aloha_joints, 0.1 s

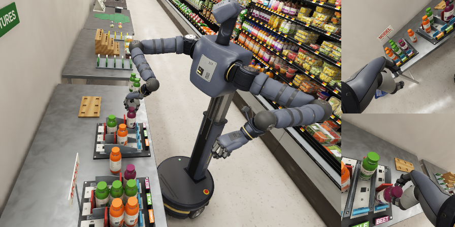R joints 79 30 -105 112 49 -104 138, 478 -153 175, 0 -1 -100, 61 -79 1, 32, tips 15 23 124, 24 69 125, 6 69 125, -10 43 56, -22 42 51. L joints 91 110 -90 123 98 -55 -14, 368 434 318, -1 0 -100, -91 41 1, 18, tips 15 -30 124, 24 -64 125, 6 -63 125, -10 -41 66, -21 -39 59. Torso joints 872. Base. Camera 944 759 921, -52 -62 -59, -82 54 16
[1.586, 1.924, -1.575, 2.155, 1.714, -0.963, -0.238, 0.19, 0.015, -0.030, 0.124, 0.024, -0.064, 0.125, 0.006, -0.063, 0.125, -0.010, -0.041, 0.066, -0.021, -0.039, 0.059, 1.384, 0.522, -1.825, 1.954, 0.854, -1.815, 2.403, 0.33, 0.015, 0.023, 0.124, 0.024, 0.069, 0.125, 0.006, 0.069, 0.125, -0.010, 0.043, 0.056, -0.022, 0.042, 0.051, 0.872, 0.000, 0.000, 0.000]

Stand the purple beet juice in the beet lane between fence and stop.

[1.586, 1.925, -1.576, 2.156, 1.715, -0.963, -0.239, 0.19, 0.015, -0.030, 0.124, 0.024, -0.064, 0.125, 0.006, -0.063, 0.125, -0.010, -0.041, 0.066, -0.021, -0.040, 0.059, 1.382, 0.518, -1.824, 1.955, 0.856, -1.819, 2.407, 0.18, 0.018, 0.052, 0.114, 0.022, 0.054, 0.121, 0.006, 0.054, 0.119, -0.010, 0.042, 0.056, -0.021, 0.041, 0.052, 0.872, 0.000, 0.000, 0.000]
